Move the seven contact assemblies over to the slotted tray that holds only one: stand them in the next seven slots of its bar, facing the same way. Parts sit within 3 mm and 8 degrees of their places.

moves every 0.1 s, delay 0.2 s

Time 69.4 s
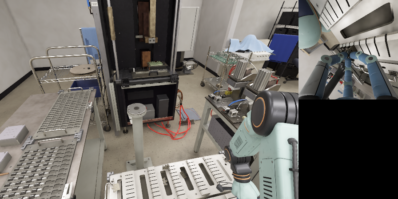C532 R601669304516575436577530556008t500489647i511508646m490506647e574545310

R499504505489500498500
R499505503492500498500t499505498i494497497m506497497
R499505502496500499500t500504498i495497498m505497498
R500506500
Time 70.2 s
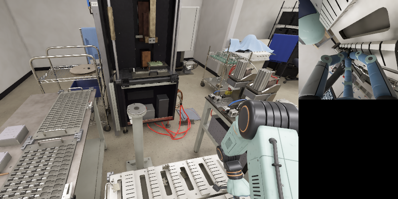C532 R601672306518564426578536551007t500489647i510507646m490506647e574555316

R500501500t499506497
Rm506497497
Rt500502499i498499499m503499499
Rt500499500i501500500m499500500
Rt500497500i503501500m497501500
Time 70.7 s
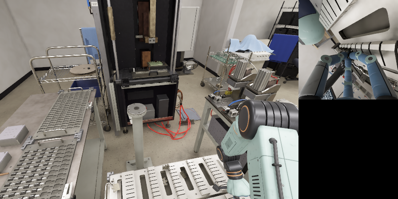C532 R601672306518565426578536551007t500489647i510507645m490506647e574555316

Rt500497500i504502500m497502500
hold
Rm499501500
R499498502i504502502
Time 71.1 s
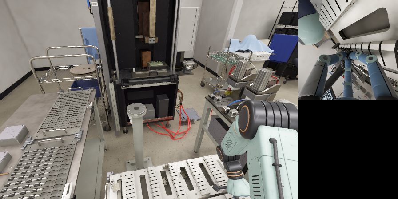C532 R601672306518565426578536551012t500486647i510507644m487507647e574555316

R499494506i505503502
R498488509
R497483511t500496500i503501501m497502500
R489478514502497503500t500491500i505502501m493504500
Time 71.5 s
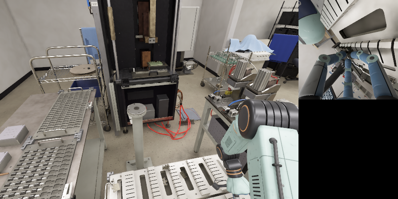C532 R600668308518565426579536551015t500485647i514509646m487507647e573553316

R478476519505493506500t500492500
R465479526509489509500i504502500m495503500
R455485531511485512500
R451490534513483514500
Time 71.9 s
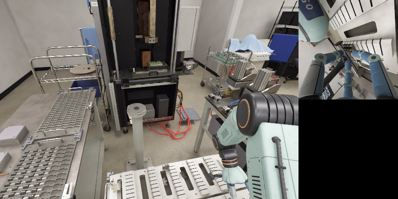C532 R591660316520572433570537561028t500477647i518511647m481511647e565544311

R450493534513483514500
R450495534513483514500
R450497534513482513500
R450499535514481513500
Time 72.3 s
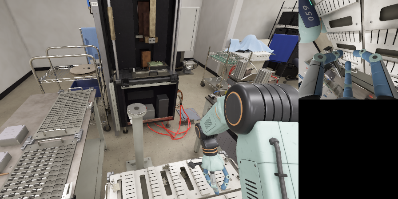C532 R566657333519588456539534585030t500477647i520512646m480511647e554537305

R449501535514481513500
R450502535514481512500
R451504534514481511500
R454506532513482510500
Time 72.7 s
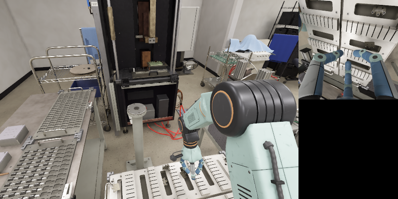C532 R546657347513596476511522597030t500477647i520512646m480511647e545535303

R458508529512484510500
R466511524510487508500
R474513519508490506500
R484515512506493504500
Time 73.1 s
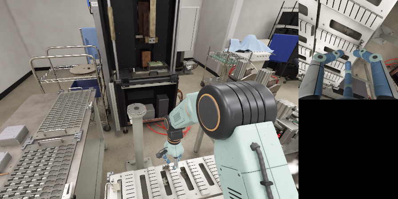C532 R528660359503600495485506599030t500477647i520512646m480511647e539537304

R494515505
R499509501
hold
hold
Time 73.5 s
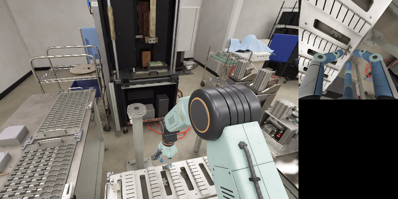C532 R523665363500600500479500598030t500477647i520512646m480511647e537540306

R500507500503501500500
R500514499506501500500
R500517499505501500500
R500516500
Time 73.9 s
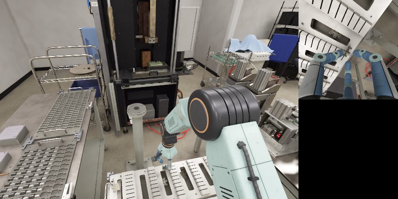C532 R523669363500600505480495598030t500477647i520512646m480511647e537540306

R500513500
R500509500
R500504500
hold
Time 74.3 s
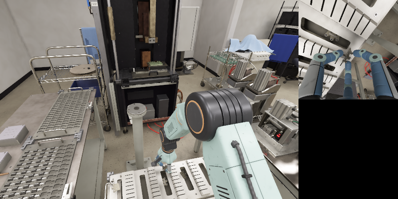C532 R523674363500600506480494598030t500477647i520512646m480511647e536543309

hold
Rt500505500i496497500m504498500
hold
Rt500505500m505498500
Rt500505500i496498500m505497500
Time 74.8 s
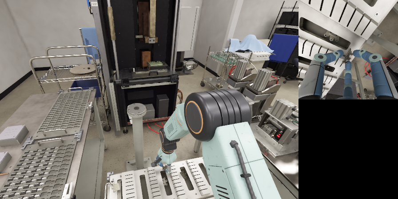C532 R523674363500600506480494598023t500481647i517510647m482510647e536543309

Rt500505500i496498500m500499500
Rt500505500i496498500m499500500
Rt500505500i496497500
Rt500501500i496497500
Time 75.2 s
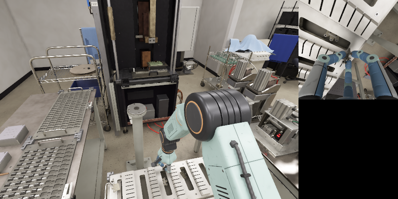C532 R523674363500600506480494598016t500486647i513508647m484510647e536543309

Ri495497500
Ri495496499
Ri494496499
Ri494496499
